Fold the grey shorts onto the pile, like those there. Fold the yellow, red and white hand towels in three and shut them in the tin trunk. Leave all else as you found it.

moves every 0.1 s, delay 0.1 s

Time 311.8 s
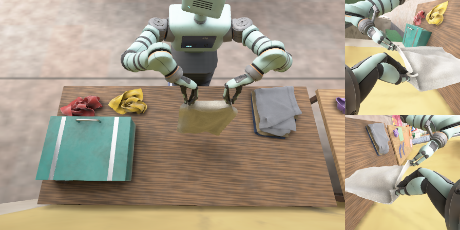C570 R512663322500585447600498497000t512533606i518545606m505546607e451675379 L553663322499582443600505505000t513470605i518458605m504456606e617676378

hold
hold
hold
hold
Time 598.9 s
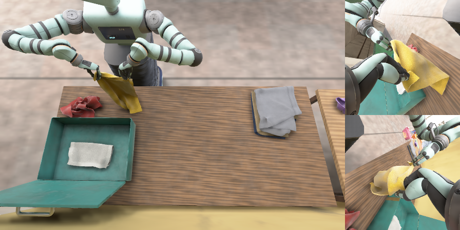C570 R396712381500595467600500499000t513529605i518542605m503542605e304679414 L437712380500594467600501502000t510466604i517466602m504457605e525700403

R500467505495500500500 L500467505495500500500
R500467505495500500500 L500468506495500500500
R500467506495500500500 L501468506495500500500
R499467507495500500500 L501468507495499500500e496482500
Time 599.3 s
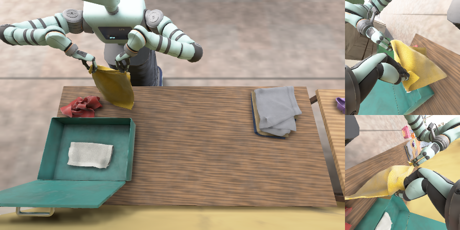C570 R396698382499592460600500499000t513529605i518542605m503542605e305672416 L437698382500592460600501502000t510466604i517466602m504457605e524690403

R499467507495500500500 L500468508494499500500e496483500
R500468508496500500500 L500468509495500500500e496482501
R500469510497500500500 L500468509497500500500
R500470511497499500500 L500469511498500500500
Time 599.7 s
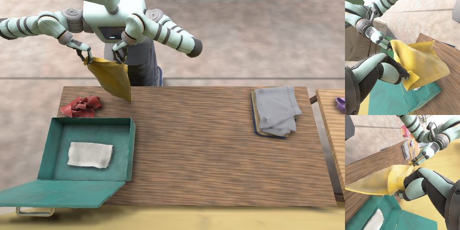C570 R396684385499589454600500498000t513529605i518542605m503542605e306666419 L437684385500589454600501502000t510466604i517466602m504457605e522681404

R500469512 L500470512498500500500
R500471514498500499500 L500472513498500500500
R499474514498500499500 L500474513498500500500
R499479511498500500500 L500479511
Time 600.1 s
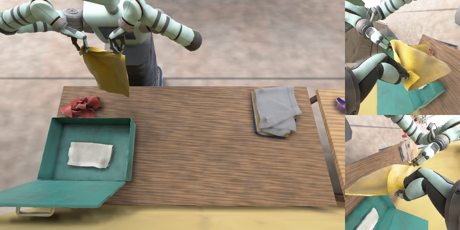C570 R396671390500587451600499499000t513529605i518542605m503542605e308661421 L437672390500587451600501502000t510466604i517466602m504457605e520672406

R500485508e502492505 L501485508499500500500
R500492505 L501492504
R500496502
L500499501
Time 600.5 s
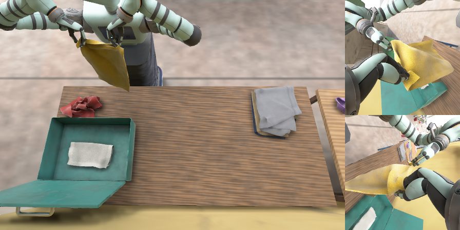C570 R396666393499587450600500498000t513529605i518542605m503542605e308659423 L437666393500587450600501502000t510466604i517466602m504457605e519669407

L500499501
hold
hold
hold
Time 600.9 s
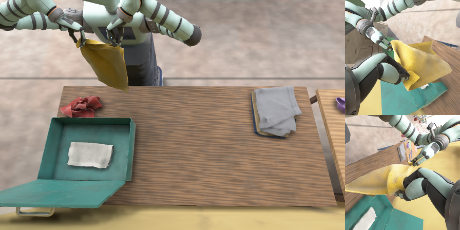C570 R396666393500587450600500498000t513529605i518542605m503542605e308659423 L437666392500587450600501502000t510466604i517466602m504457605e519669407

hold
hold
hold
hold
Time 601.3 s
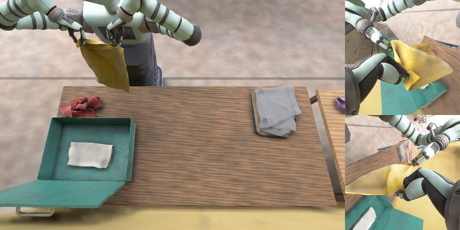C570 R396666393500587450600500498000t513529605i518542605m503542605e308659423 L437666393500587450600501502000t510466604i517466602m504457605e519669407

hold
hold
hold
hold
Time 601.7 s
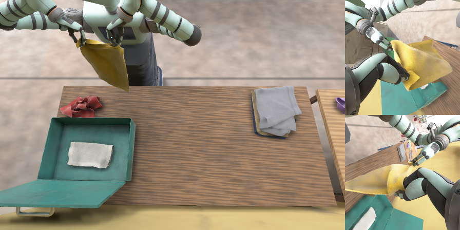C570 R396666393500587450600500498000t513529605i518542605m503542605e308659423 L437666393500587450600501502000t510466604i517466602m504457605e519669407

hold
hold
hold
hold
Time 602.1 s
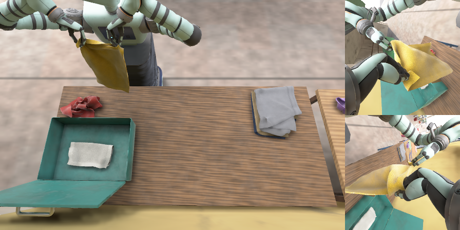C570 R396666393500587450600500498000t513529605i518542605m503542605e308659423 L437666393500587450600501502000t510466604i517466602m504457605e519669407

hold
hold
hold
hold
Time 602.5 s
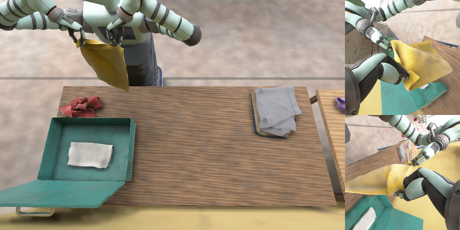C570 R396666393500587450600500498000t513529605i518542605m503542605e308659423 L437666393500587450600501502000t510466604i517466602m504457605e519669407

hold
hold
hold
hold
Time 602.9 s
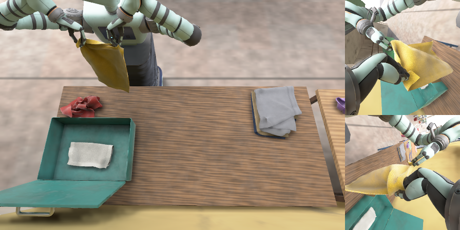C570 R396666393500587450600500498000t513529605i518542605m503542605e308659423 L437666393500587450600501502000t510466604i517466602m504457605e519669407

hold
hold
hold
hold
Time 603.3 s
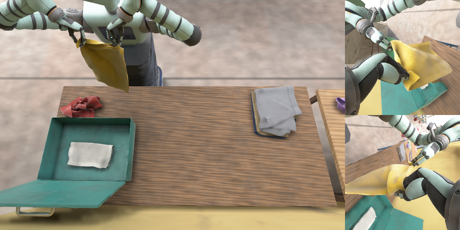C570 R396666393500587450600500498000t513529605i518542605m503542605e308659423 L437666393500587450600501502000t510466604i517466602m504457605e519669407

hold
hold
hold
hold
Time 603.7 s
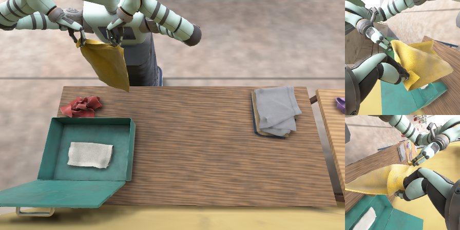C570 R396666393500587450600500498000t513529605i518542605m503542605e308659423 L437666393500587450600501502000t510466604i517466602m504457605e519669407

hold
hold
hold
hold
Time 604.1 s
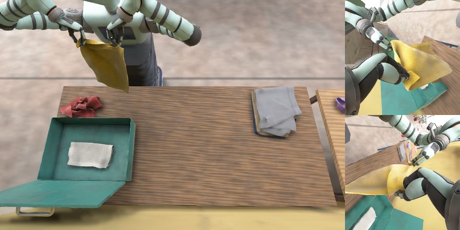C570 R396666393500587450600500498000t513529605i518542605m503542605e308659423 L437666393500587450600501502000t510466604i517466602m504457605e519669407

hold
hold
hold
hold
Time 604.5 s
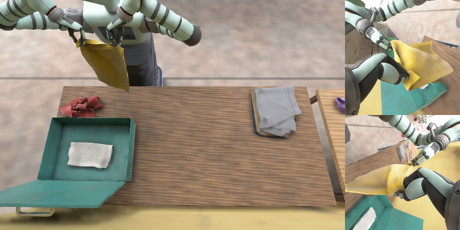C570 R396666393500587450600500498000t513529605i518542605m503542605e308659423 L437666393500587450600501502000t510466604i517466602m504457605e519669407

hold
hold
hold
hold
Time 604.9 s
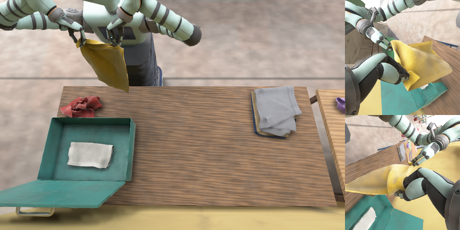C570 R396666393500587450600500498000t513529605i518542605m503542605e308659423 L437666393500587450600501502000t510466604i517466602m504457605e519669407

hold
hold
hold
hold
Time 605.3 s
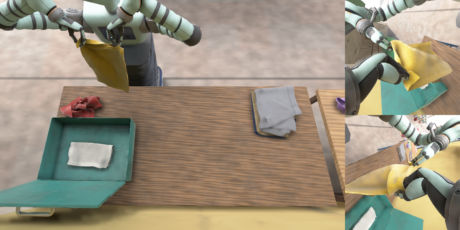C570 R396666393500587450600500498000t513529605i518542605m503542605e308659423 L437666393500587450600501502000t510466604i517466602m504457605e519669407

hold
hold
hold
hold
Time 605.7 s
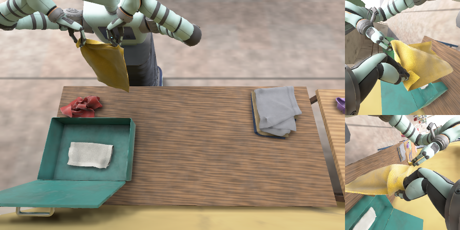C570 R396666393500587450600500498000t513529605i518542605m503542605e308659423 L437666393500587450600501502000t510466604i517466602m504457605e519669407

B500502500
B501509500
B503518500
B505526500
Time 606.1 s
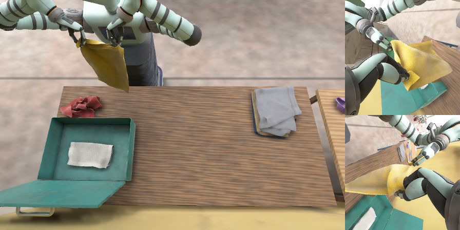C570 R396666393500587450600499499000t513529605i518542605m503542605e310659422 L438666393500587450600501502000t510466604i517466602m504457605e521669407

B506534500
B506542500
B507548500
B509553500
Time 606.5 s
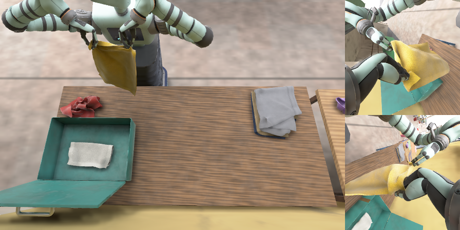C570 R414667389500587450600500499000t513529605i518542605m503542605e330659419 L456666389500587450600501502000t510466604i517466602m504457605e541669404

B510559500
B510563500
B511566500
B511568500
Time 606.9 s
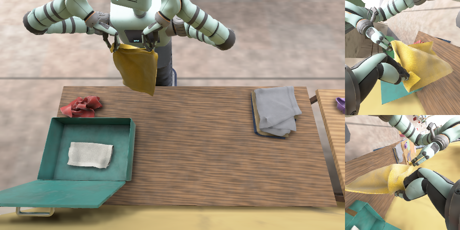C570 R441666385500587450600499498000t513529605i518542605m503542605e357659414 L482666385500587450600501502000t510466604i517466602m504457605e568669399

B511568500
B511567500
B511566500
B510563500
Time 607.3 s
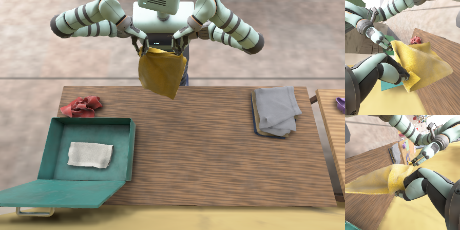C570 R471666380499587450600500498000t513529605i518542605m503542605e387659409 L513666380500587450600501502000t510466604i517466602m504457605e598669394

B510559500
B509554500
B508549500
B507542500
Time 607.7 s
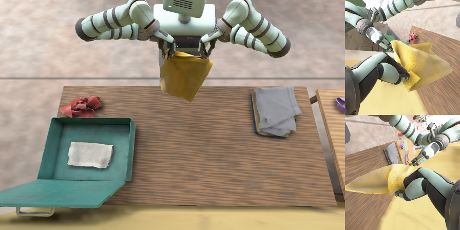C570 R497666375499587450600500498000t513529605i518542605m503542605e411659405 L539667375500587450600501502000t510466604i517466602m504457605e622669390

B505534500
B504526500
B503518500
B502510500
